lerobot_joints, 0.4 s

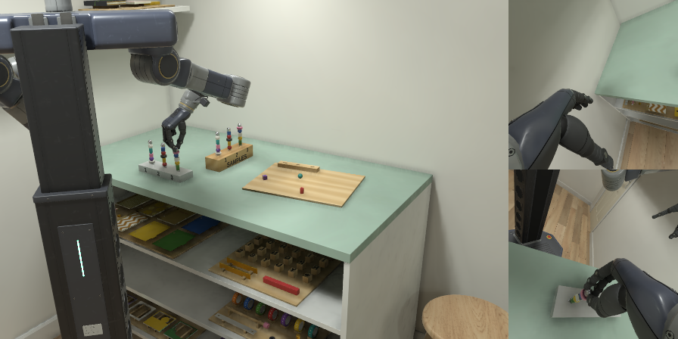R joints 50 67 -87 63 105 -88 -101, 476 -247 123, 0 0 -100, -37 93 0, 0, tips 12 40 123, 27 58 127, 6 48 122, -10 41 57, -22 41 52. L joints -44 41 52 112 -24 -98 -24, 495 182 246, 0 0 -100, -100 0 0, 96, tips 15 12 123, 21 -106 124, 4 -106 125, -13 -107 122, -28 -104 102. Torso joints 661. Base. Camera -1255 -245 683, 92 -15 -36, -17 -98 -2
{"right_j1.pos": 50.0, "right_j2.pos": 67.3, "right_j3.pos": -87.1, "right_j4.pos": 62.9, "right_j5.pos": 105.0, "right_j6.pos": -88.1, "right_j7.pos": -101.0, "right_grip.pos": 0, "right_thumb_x.pos": 12.3, "right_thumb_y.pos": 39.5, "right_thumb_z.pos": 122.9, "right_index_x.pos": 26.7, "right_index_y.pos": 57.6, "right_index_z.pos": 126.6, "right_middle_x.pos": 5.8, "right_middle_y.pos": 48.0, "right_middle_z.pos": 122.4, "right_ring_x.pos": -9.8, "right_ring_y.pos": 41.4, "right_ring_z.pos": 56.6, "right_little_x.pos": -21.8, "right_little_y.pos": 41.1, "right_little_z.pos": 51.5, "left_j1.pos": -43.6, "left_j2.pos": 40.6, "left_j3.pos": 52.2, "left_j4.pos": 112.4, "left_j5.pos": -24.1, "left_j6.pos": -98.2, "left_j7.pos": -24.1, "left_grip.pos": 100, "left_thumb_x.pos": 15.0, "left_thumb_y.pos": 12.0, "left_thumb_z.pos": 123.1, "left_index_x.pos": 21.1, "left_index_y.pos": -105.7, "left_index_z.pos": 124.2, "left_middle_x.pos": 4.0, "left_middle_y.pos": -106.2, "left_middle_z.pos": 125.3, "left_ring_x.pos": -12.5, "left_ring_y.pos": -106.9, "left_ring_z.pos": 121.5, "left_little_x.pos": -28.1, "left_little_y.pos": -104.4, "left_little_z.pos": 102.2, "t1.pos": 661.0, "forward.pos": 0.0, "left.pos": 0.0, "turn_left.pos": 0.0}

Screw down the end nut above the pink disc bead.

{"right_j1.pos": 56.3, "right_j2.pos": 64.6, "right_j3.pos": -86.6, "right_j4.pos": 69.6, "right_j5.pos": 102.1, "right_j6.pos": -80.8, "right_j7.pos": -87.7, "right_grip.pos": 0, "right_thumb_x.pos": 17.5, "right_thumb_y.pos": 58.6, "right_thumb_z.pos": 115.6, "right_index_x.pos": 20.6, "right_index_y.pos": 41.8, "right_index_z.pos": 120.7, "right_middle_x.pos": 5.6, "right_middle_y.pos": 42.3, "right_middle_z.pos": 119.4, "right_ring_x.pos": -9.8, "right_ring_y.pos": 43.4, "right_ring_z.pos": 55.6, "right_little_x.pos": -21.3, "right_little_y.pos": 40.9, "right_little_z.pos": 51.9, "left_j1.pos": -43.6, "left_j2.pos": 40.6, "left_j3.pos": 52.2, "left_j4.pos": 112.3, "left_j5.pos": -24.1, "left_j6.pos": -98.1, "left_j7.pos": -24.1, "left_grip.pos": 100, "left_thumb_x.pos": 15.0, "left_thumb_y.pos": 12.0, "left_thumb_z.pos": 123.1, "left_index_x.pos": 21.1, "left_index_y.pos": -105.7, "left_index_z.pos": 124.2, "left_middle_x.pos": 4.0, "left_middle_y.pos": -106.2, "left_middle_z.pos": 125.3, "left_ring_x.pos": -12.5, "left_ring_y.pos": -106.9, "left_ring_z.pos": 121.5, "left_little_x.pos": -28.1, "left_little_y.pos": -104.4, "left_little_z.pos": 102.2, "t1.pos": 660.9, "forward.pos": 0.1, "left.pos": 0.0, "turn_left.pos": 0.0}
